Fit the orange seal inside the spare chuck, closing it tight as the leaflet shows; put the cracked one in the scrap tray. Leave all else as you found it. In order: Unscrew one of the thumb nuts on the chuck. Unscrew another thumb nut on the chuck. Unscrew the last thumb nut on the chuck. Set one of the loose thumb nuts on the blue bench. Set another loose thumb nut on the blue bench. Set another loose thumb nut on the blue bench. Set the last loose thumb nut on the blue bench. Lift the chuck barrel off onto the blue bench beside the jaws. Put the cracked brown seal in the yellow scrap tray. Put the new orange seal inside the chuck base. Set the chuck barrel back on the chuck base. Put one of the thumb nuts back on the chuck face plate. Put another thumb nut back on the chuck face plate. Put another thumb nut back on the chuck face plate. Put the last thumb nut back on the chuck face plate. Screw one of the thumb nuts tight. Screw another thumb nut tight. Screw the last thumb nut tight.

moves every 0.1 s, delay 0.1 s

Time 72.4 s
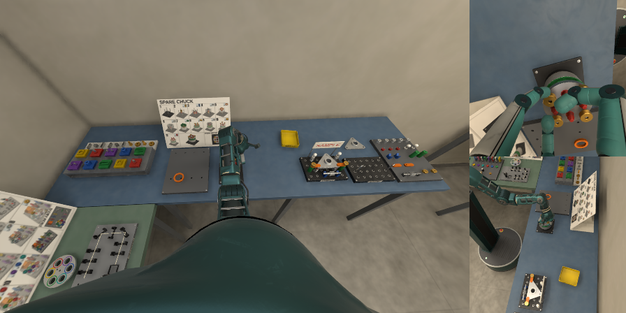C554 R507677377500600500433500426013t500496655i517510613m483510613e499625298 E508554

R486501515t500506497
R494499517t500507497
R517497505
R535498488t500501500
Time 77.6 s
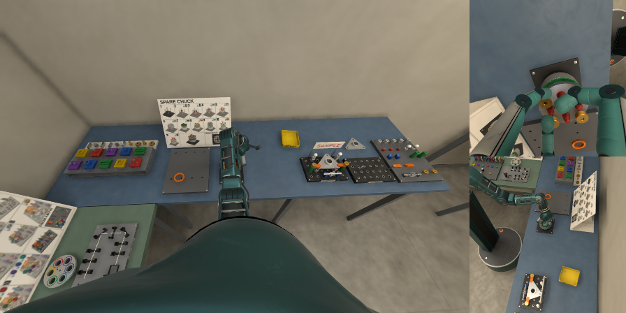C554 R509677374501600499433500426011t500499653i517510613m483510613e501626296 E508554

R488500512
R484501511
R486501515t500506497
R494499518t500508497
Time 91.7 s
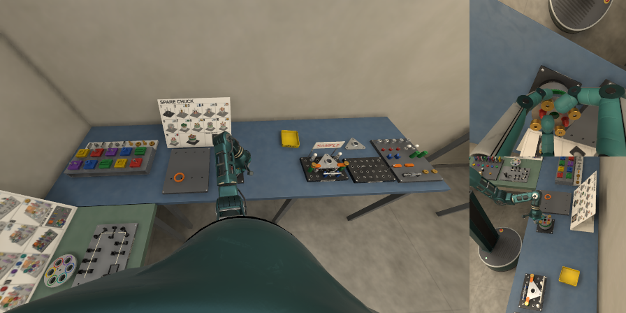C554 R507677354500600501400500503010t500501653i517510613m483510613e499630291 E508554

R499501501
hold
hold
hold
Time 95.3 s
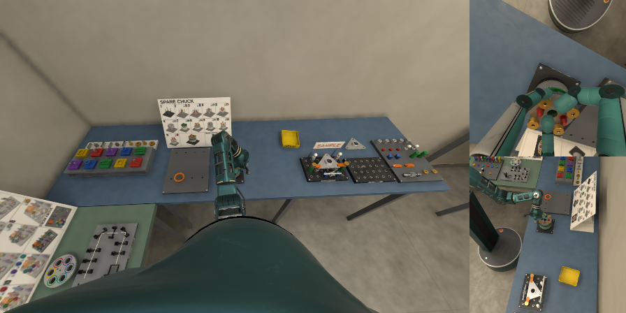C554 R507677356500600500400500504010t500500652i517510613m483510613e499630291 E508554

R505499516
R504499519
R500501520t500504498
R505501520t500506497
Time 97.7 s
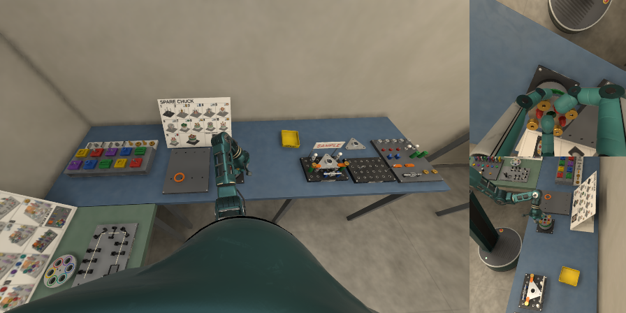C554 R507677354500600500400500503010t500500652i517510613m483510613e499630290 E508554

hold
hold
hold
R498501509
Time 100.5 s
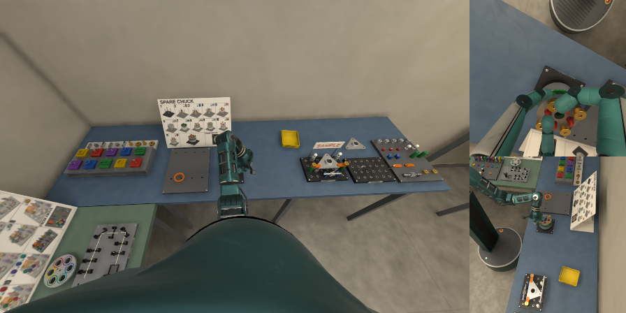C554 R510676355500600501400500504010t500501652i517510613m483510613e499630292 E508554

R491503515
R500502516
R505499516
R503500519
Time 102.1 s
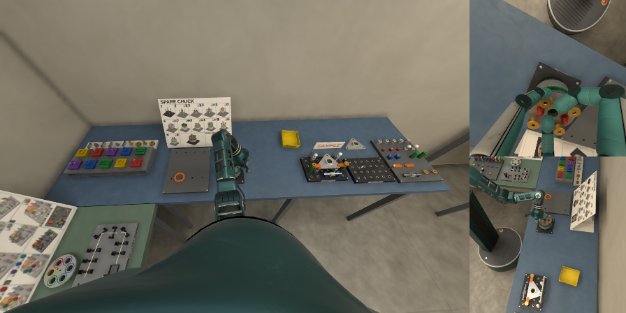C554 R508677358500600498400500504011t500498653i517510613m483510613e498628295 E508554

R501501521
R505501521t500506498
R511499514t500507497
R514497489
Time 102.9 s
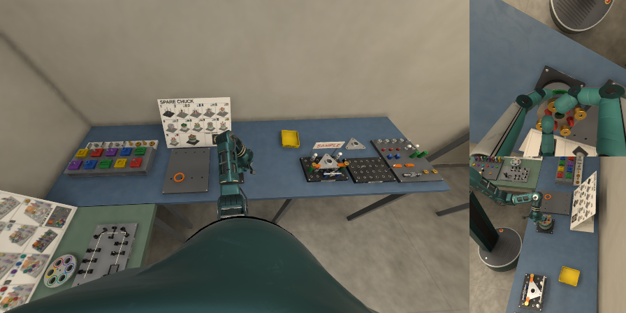C554 R510676355500600501400500504010t500501652i517510613m483510613e500630292 E508554

hold
hold
hold
hold
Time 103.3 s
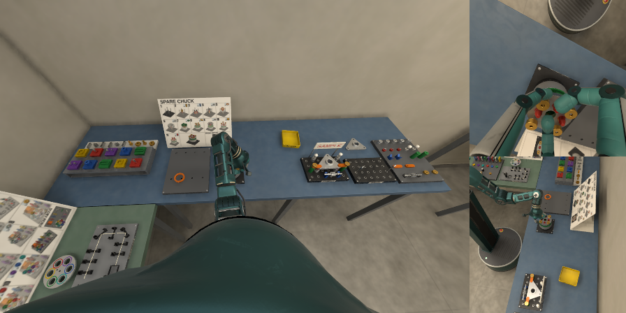C554 R507677353500600500400500504010t500501652i517510613m483510613e499630289 E508554

hold
R498500509
R498501517
R501501516
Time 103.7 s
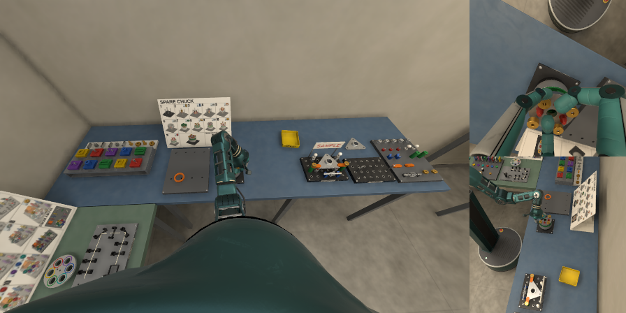C554 R507677356500600500400500504010t500500652i517510613m483510613e498629291 E508554

R504500516
R502501519t500501500
R500502520t500504498
R505501519t500506497
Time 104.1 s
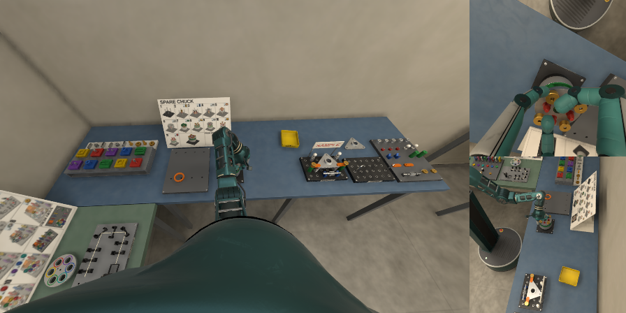C554 R508677361500600500400500504014t500494655i517510613m483510613e497626297 E508554

R512499512t500508496
R514497488t500503499
R510497466t500501500
R493499468t500499501
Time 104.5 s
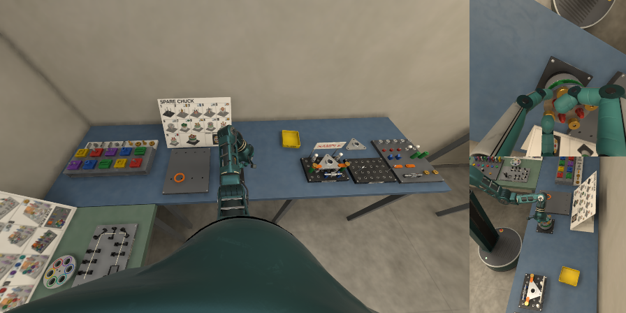C554 R513677360500600500400500504011t500501652i517510613m483510613e501625297 E508554

R478501484
R480503503t500499500
R490503515
R500501516
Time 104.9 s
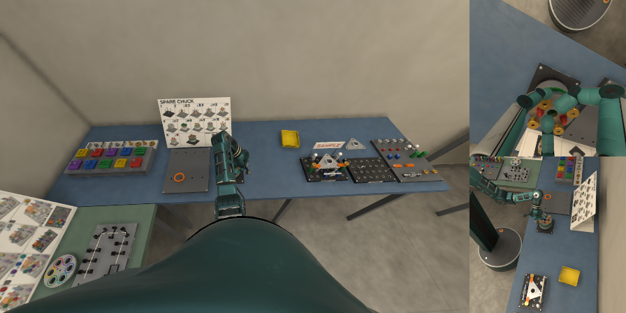C554 R507677356500600500400500504010t500500653i517510613m483510613e499630291 E508554

R505499516
R503500519
R500501520t500505498
R505501520
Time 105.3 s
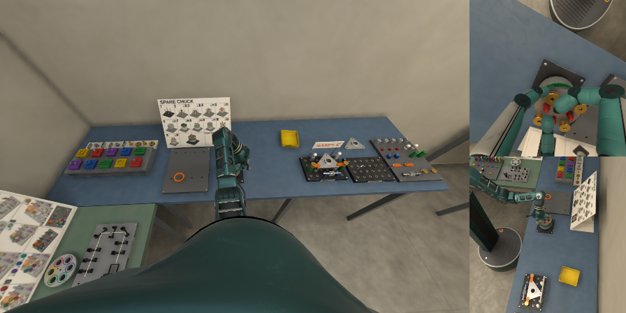C554 R508677361500600500400500504013t500494655i517510613m483510613e497626297 E508554

R512499513t500507497
R514497489
R510497467t500500499
R494499468t500499500
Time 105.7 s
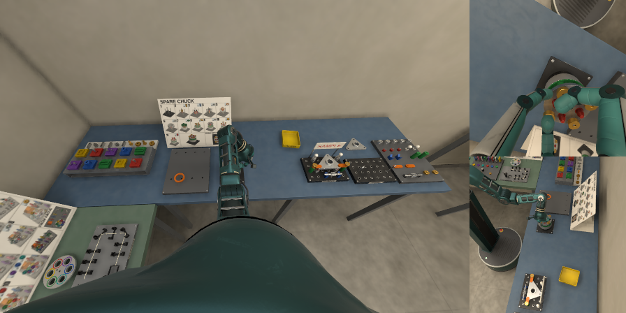C554 R513677360500600500400500504011t500501652i517510613m483510613e501625297 E508554

R478501483
R479502503
R490503515
R500502516
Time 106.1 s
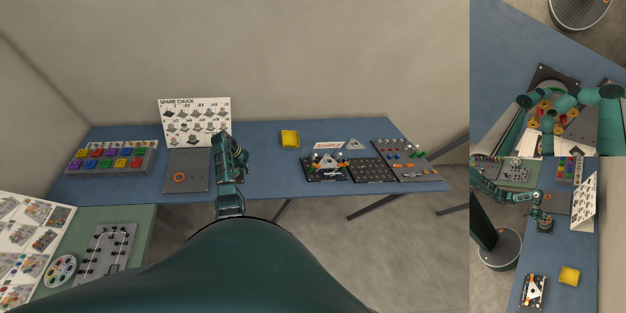C554 R507677356500600500400500504010t500500652i517510613m483510613e499630291 E508554

R505499516
R504499519
R501501521
R505502521
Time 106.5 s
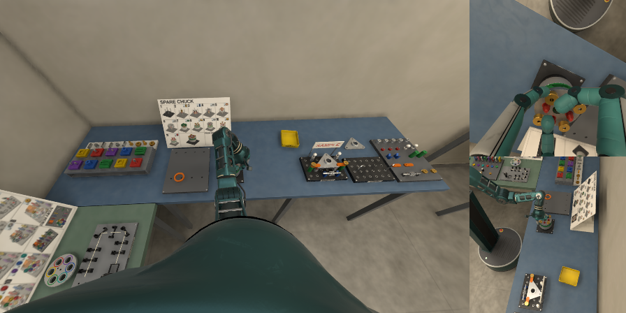C554 R508677361500600500400500504013t500495655i517510613m483510613e497626297 E508554

R512500515t500507497
R514497489
R509496466t500501500
R493499467t500499501
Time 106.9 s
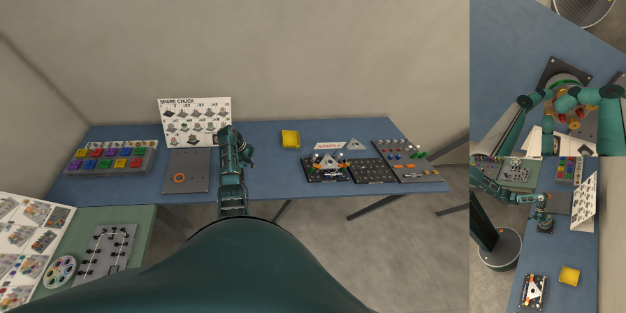C554 R513677360500600499400500504011t500501652i517510613m483510613e501625297 E508554

R479501484
R480502503t500499500
R490503516
R500502516
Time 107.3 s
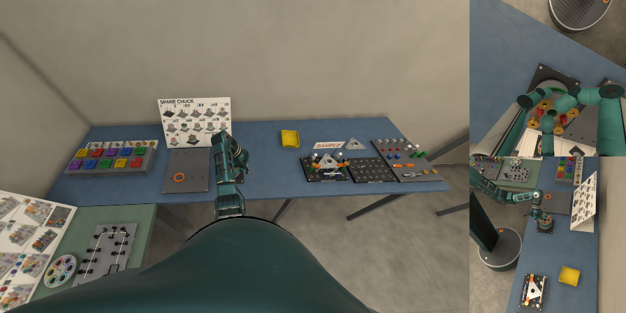C554 R507677356500600500400500504010t500500653i517510613m483510613e499630291 E508554

R505499516
R504500519
R501501521t500504498
R505501520t500506497
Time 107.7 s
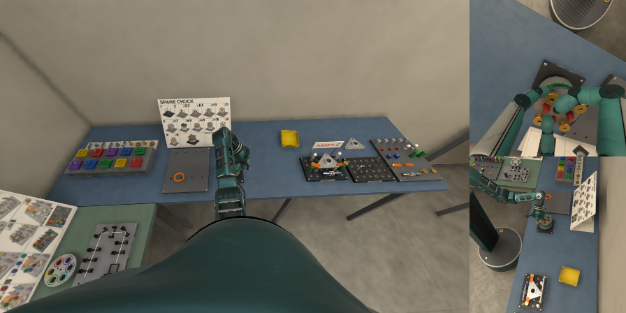C554 R508677361500600500400500504013t500495655i517510613m483510613e497626297 E508554

R511499514t500507497
R514497489
R510497466t500501500
R494499467t500499501
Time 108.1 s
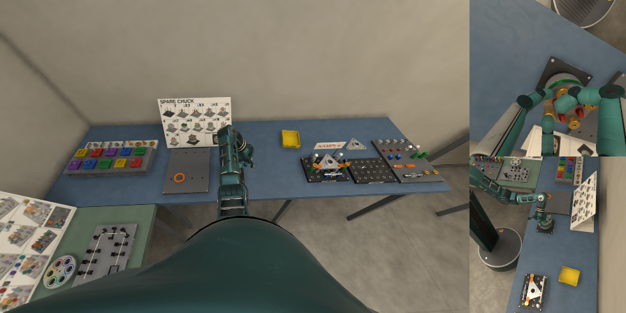C554 R513677360500600500400500504011t500502652i517510613m483510613e501624297 E508554

R479500483
R481502495t500499500
R491502500
hold
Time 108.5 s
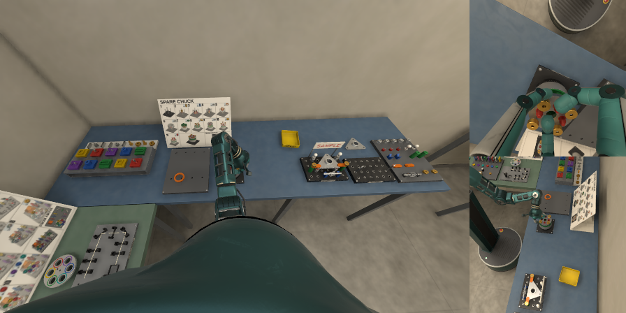C554 R507677353500600500400500503010t500500653i517510613m483510613e499630290 E508554

hold
hold
hold
R499501509
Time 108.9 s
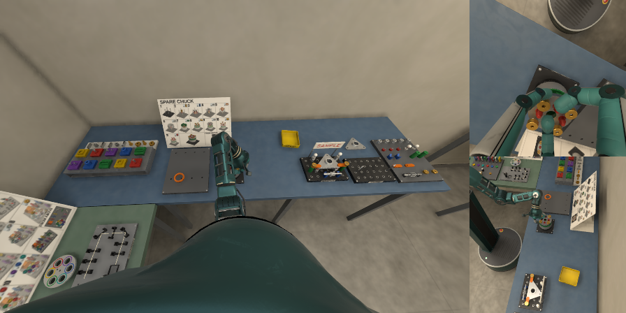C554 R507677354500600500400500504010t500500652i517510613m483510613e498630290 E508554

R498502516
R501501516
R505500516
R503500519
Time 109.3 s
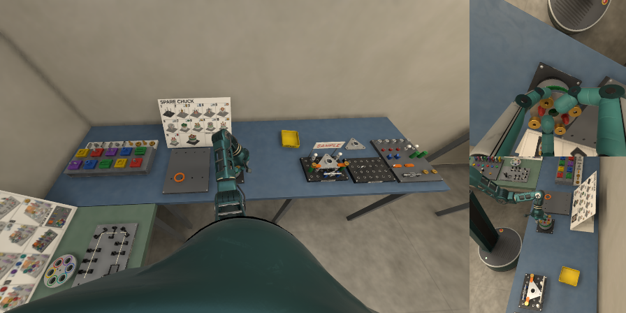C554 R508677358500600499400500504012t500496654i517510613m483510613e498628295 E508554

R499501518t500505498
R504501516t500506497
R512500510t500507497
R514497488t500503499
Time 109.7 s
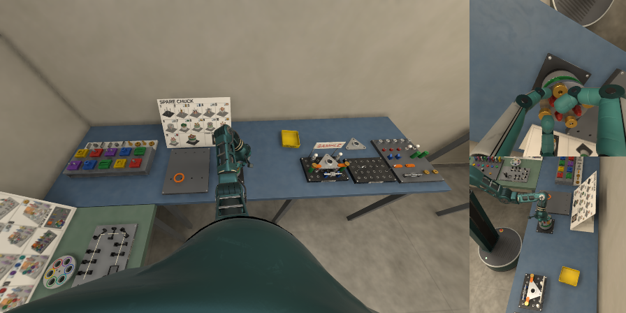C555 R510677364500600499400500504010t500500652i517510613m483510613e499623298 E508554

R510497467t500499500
R493499468
R478501482
R480501494
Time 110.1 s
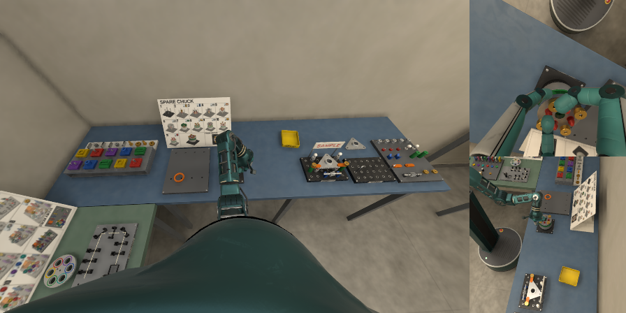C554 R510676355500600501400500504010t500500652i517510613m483510613e500630292 E508554

R491501500
hold
hold
hold
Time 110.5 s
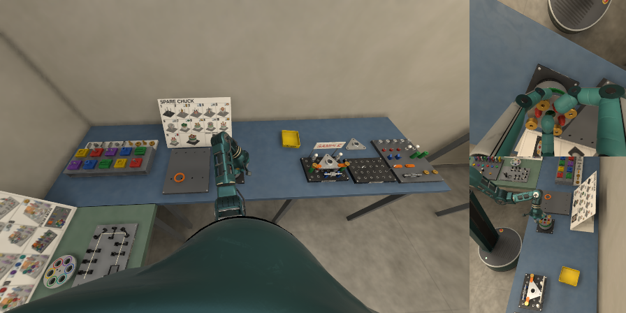C554 R507677353500600500400500504010t500500652i517510613m483510613e499630289 E508554

hold
R500492501
R499484503502500501500
R495482511506504503500
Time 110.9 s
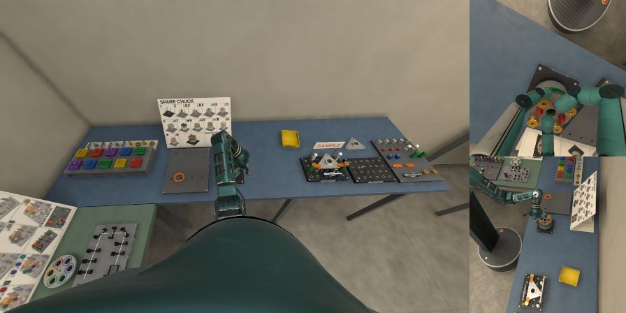C554 R507674354500600500400500504010t500500652i517510613m483510613e498630290 E508554

R491485519511510507500
R486491526516518511500
R483498529518524514500
R483500529517527516500
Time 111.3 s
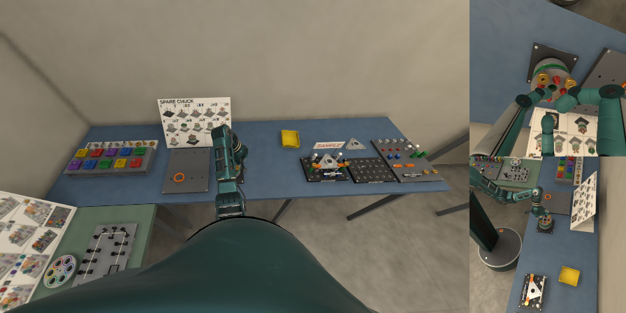C554 R502669363490597520403485522010t500500652i517510613m483510613e498629292 E508554

R486499528515529516500
R489498525513530516500
R491496523512530516500
R494496520510531516500
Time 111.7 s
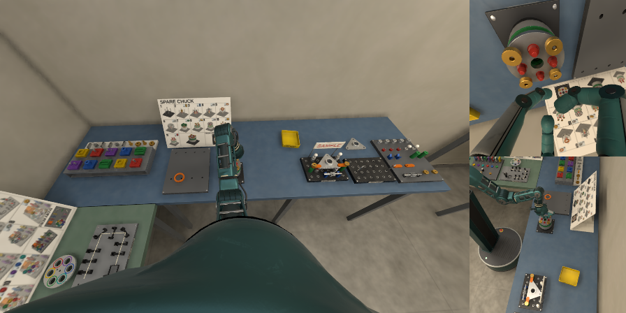C554 R496668376483587546427457553010t500500652i517510613m483510613e500627294 E508554

R497496517508532516500
R499497514506533516500
R500498511503533516500
R502499507501533516500
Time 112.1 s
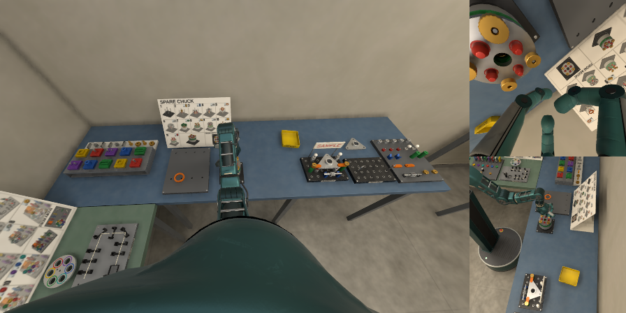C554 R494667383490578562471438573010t500500652i517510613m483510613e500626296 E508554

R502499504499533516500
R502501501497532515500
R502503498495532515500
R501504494493533515500
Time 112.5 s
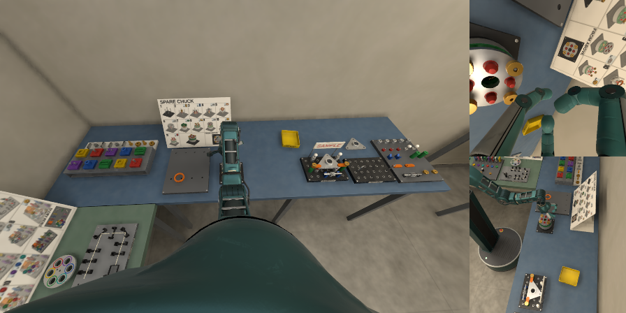C554 R495667384503579562523439576010t500500652i517510613m483510613e501625298 E508554

R499504491491532514500
R497504488489531514500
R496504485487531514500
R494503482485530514500
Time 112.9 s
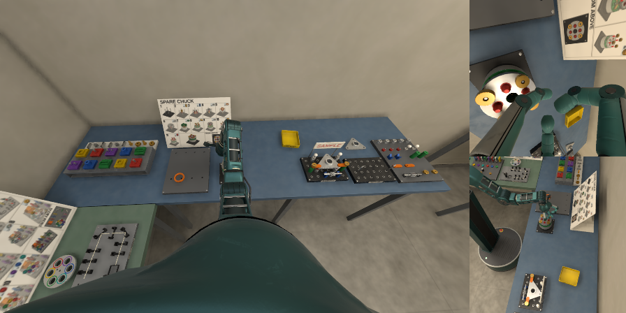C554 R495669380512588545568459561010t500500652i517510613m483510613e503623299 E508554

R491502480484529514500
R488500478482529513500
R487500478481527512500
R488505481483521510500
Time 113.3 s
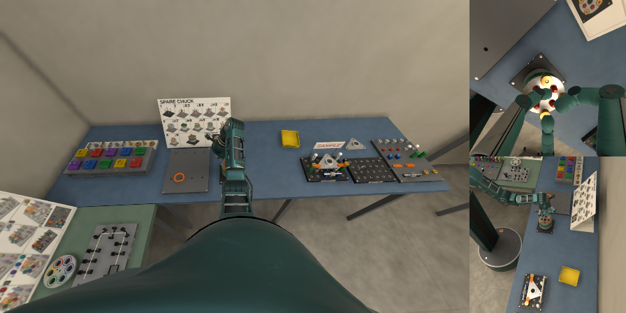C554 R490670370507598517594488532010t500500652i517510613m483510613e504622301 E508554

R490513485487515508500
R494517492493508504500
R499517497
R500511500
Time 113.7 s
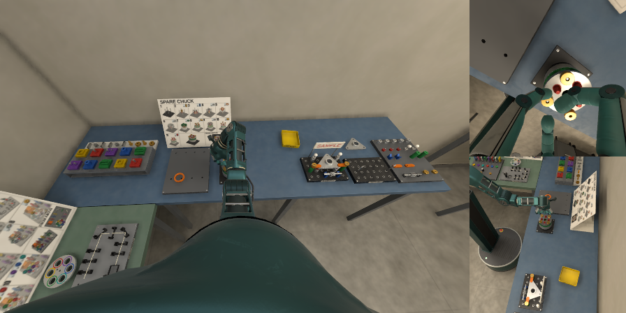C554 R486675364500600500599500514010t500500652i517510613m483510613e505622301 E508554

R500504500500500500500
hold
hold
R505501493
R509502487
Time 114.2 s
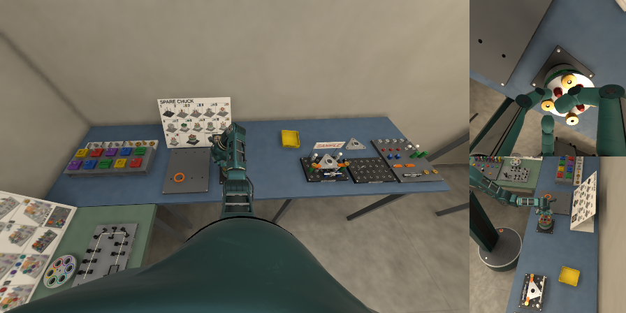C554 R487677364500600500599500514010t500500652i517510613m483510613e505622301 E508554

R507502486
R503502485
R505502484t500504499
R507501484
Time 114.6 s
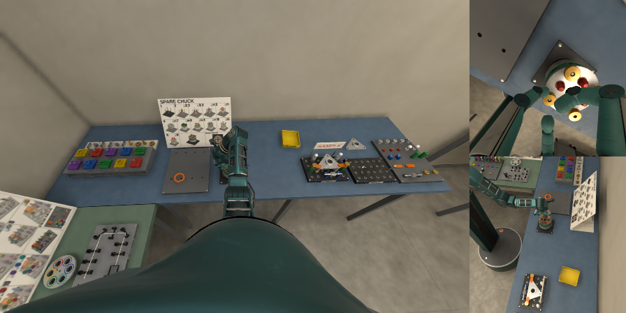C554 R489677359500600501599500514014t500494655i517510613m483510613e506626295 E508554

R504500481t500507497
R495499482t500509496
R483499502t500506497
R477499525t500501499
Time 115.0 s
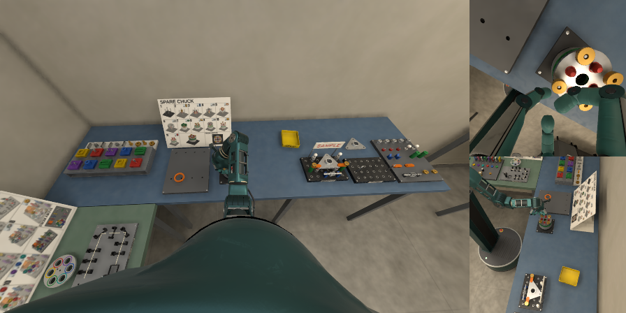C554 R488677353500600501599500514010t500499653i517510613m483510613e505631290 E508554

R492499531t500499500
R511501524
R519501507
R516500492
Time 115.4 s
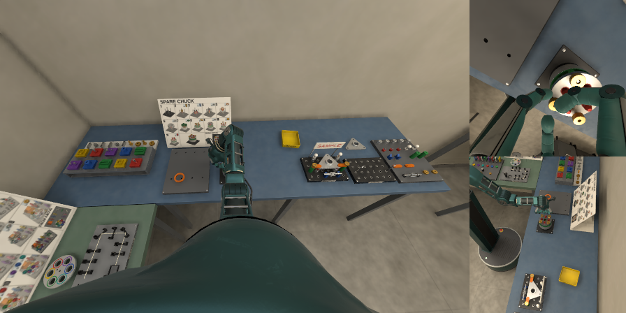C554 R486677363500600500599500514010t500500652i517510613m483510613e505623299 E508554

R508501485
R502501484
R503503483
R507501484
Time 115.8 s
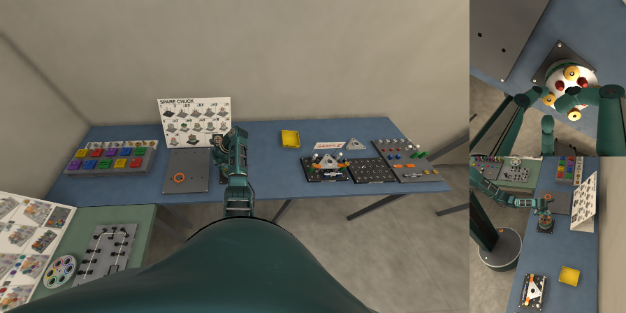C554 R488677360499600501599500514014t500494655i517510613m483510613e506626295 E508554

R504500481t500508497
R496499483t500508496
R483499502t500506497
R476499524t500501500
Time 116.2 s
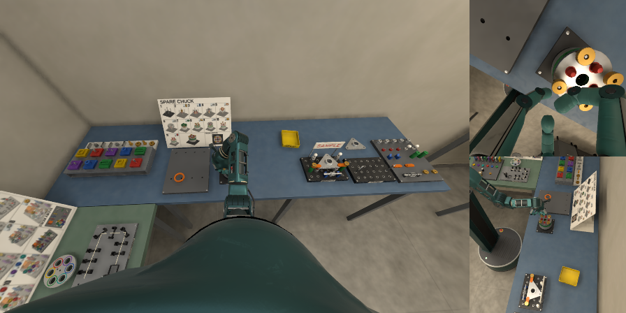C554 R488677353500600501599500514010t500500653i517510613m483510613e505630290 E508554

R491499531t500499501
R511501525t500498501
R520501507
R516500491
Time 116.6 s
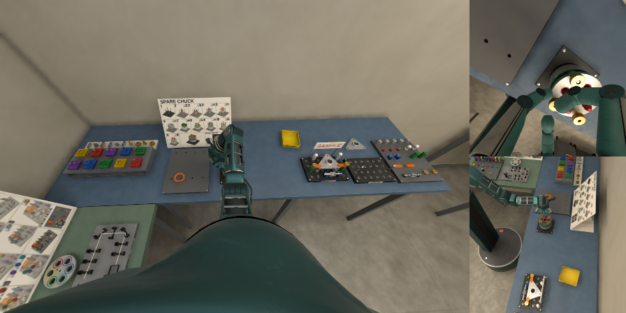C554 R486677363500600500599500514010t500501652i517510613m483510613e505623299 E508554

R508501485
R502501484
R504502483t500506497
R507501485
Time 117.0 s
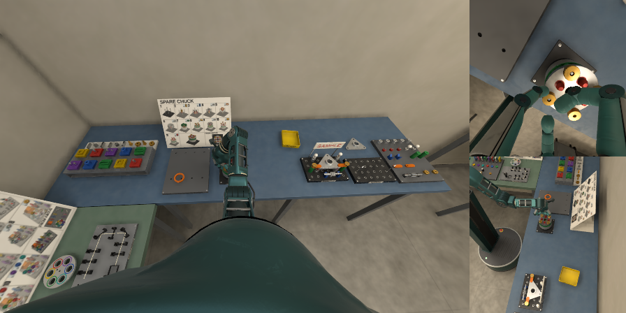C554 R488677360499600501599500514014t500493656i517510613m483510613e506626295 E508554

R504500482t500509496
R496500482t500510495
R483499502
R476499524t500499500
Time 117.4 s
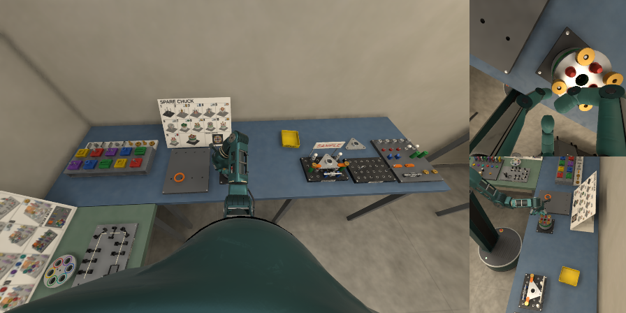C554 R488677353500600501599500514011t500501652i517510613m483510613e505630290 E508554

R491499531
R511501524
R519501507t500499501
R516500491
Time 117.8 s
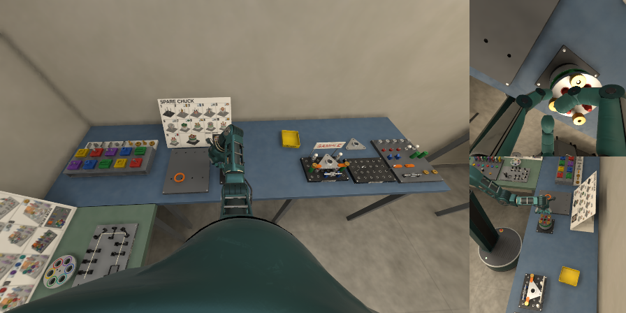C554 R486677363500600500599500514010t500501652i517510613m483510613e505623299 E508554

R508500485
R503501484
R504503484t500507497
R507501485t500508496
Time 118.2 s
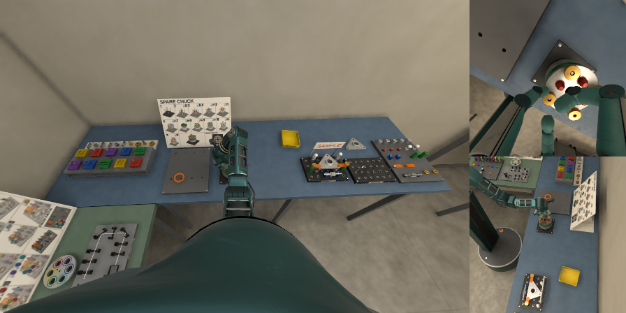C554 R488677359499600501599500515014t500493656i517510613m483510613e506626295 E508554

R504500482t500509495
R496499483t500510495
R483499502
R476499523t500500501
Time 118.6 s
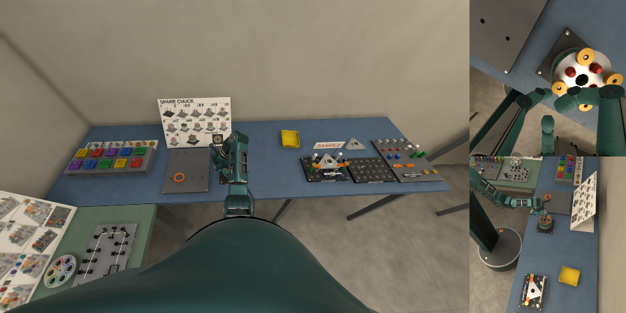C554 R488677353500600500599500514011t500501652i517510613m483510613e505630290 E508554

R491499531t500497501
R511501526t500497501
R515500514
R508499504
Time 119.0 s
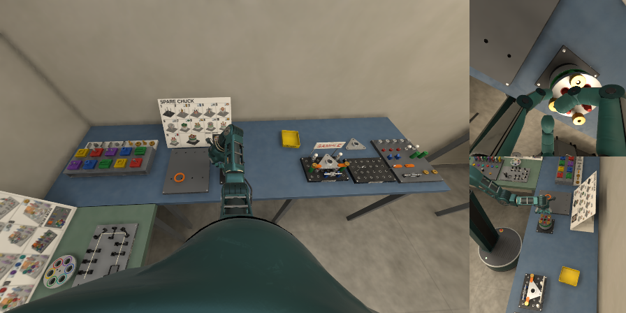C554 R486677363500600500599500514010t500501652i517510613m483510613e505623299 E508554

hold
hold
hold
hold
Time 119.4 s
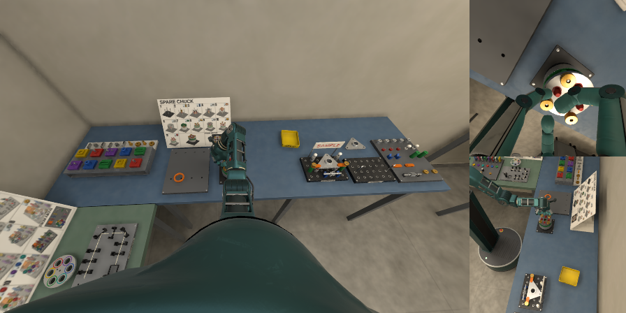C554 R486677365500600500599500514010t500500652i517510613m483510613e504622301 E508554

R500501501
R500501501
hold
hold
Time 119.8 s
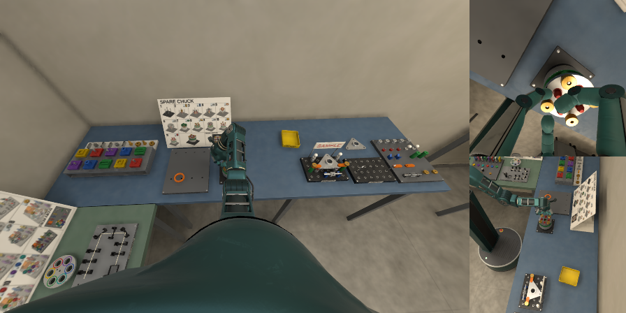C554 R486677365500600500599500514010t500500652i517510613m483510613e504622301 E508554

R504500493
R508501486
R506501485
R503501486
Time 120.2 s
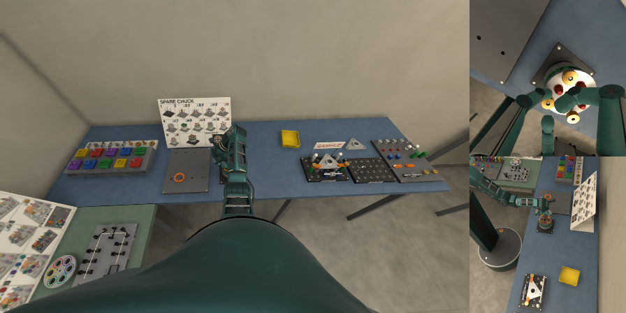C554 R488677362500600501599500514010t500499653i517510613m483510613e506624298 E508554

R505502485t500504498
R507502485
R503501481
R495499483t500508497
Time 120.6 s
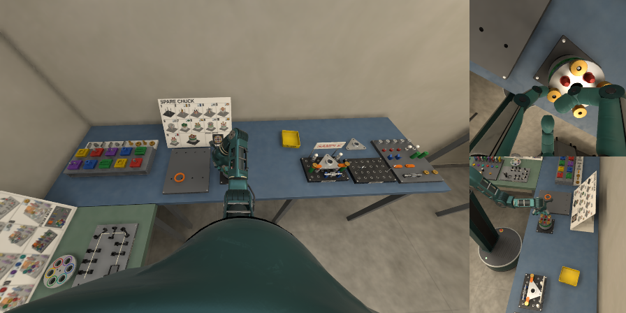C554 R489678357500600500599500515014t500494655i517510613m483510613e506628294 E508554

R483498502t500506497
R477499524t500501500
R492500531
R512501525t500498501
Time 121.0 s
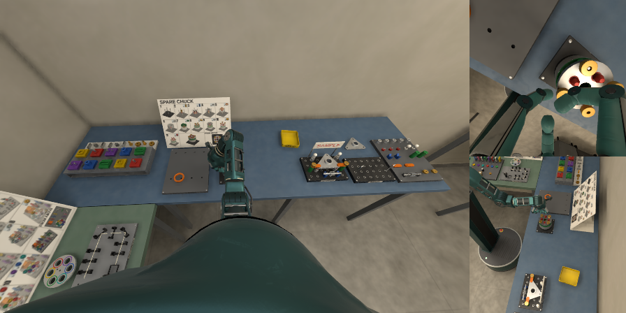C554 R483677358500600500599500514011t500502652i517510613m483510613e502627295 E508554

R519501508
R515500491
R507500485
R502501485
